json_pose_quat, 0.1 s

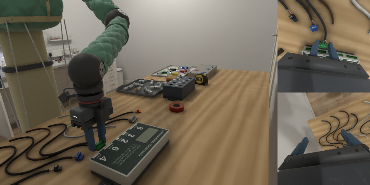R 513 -386 205, 0 0 -100, 0 100 0, 110. L 800 -203 40, 0 0 -100, -12 99 0, 30. Camera 1200 -471 339, -62 71 -32, 76 64 -6
{"right": {"position": [0.513, -0.386, 0.205], "rotation": [0.001, 0.000, -1.000, -0.001], "gripper": 0.110}, "left": {"position": [0.800, -0.203, 0.040], "rotation": [0.001, 0.062, -0.998, 0.002], "gripper": 0.030}}

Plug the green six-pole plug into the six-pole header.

{"right": {"position": [0.512, -0.386, 0.205]}, "left": {"position": [0.802, -0.202, 0.041], "rotation": [0.001, 0.058, -0.998, 0.001], "gripper": 0.020}}
